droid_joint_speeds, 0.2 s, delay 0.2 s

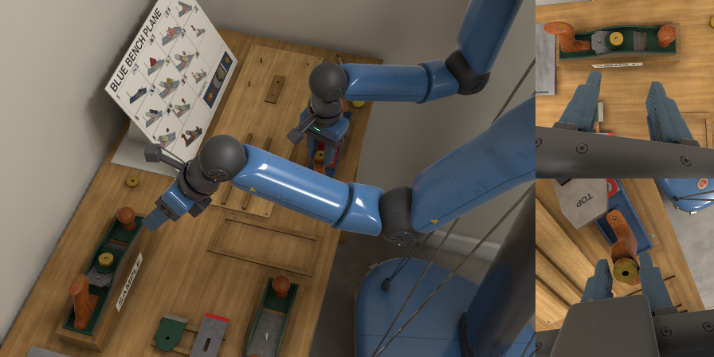R joints -20 -3 110 0 -108 142, 393 -99 123, 0 1 -100, -85 53 0, 32. L joints -5 25 90 0 -80 159, 695 162 253, 57 -5 -82, -38 -90 -21, 50. Torso joints 845. Base. Camera 455 839 1269, 4 -60 -80, -100 -6 0

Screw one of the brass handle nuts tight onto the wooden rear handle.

[0.00, 0.00, -0.01, 0.00, 0.00, -2.11, 0.66, 0.00, 0.00, 0.00, 0.00, 0.00, 0.00, 0.47, 0.000, 0.000, 0.000, 0.00]
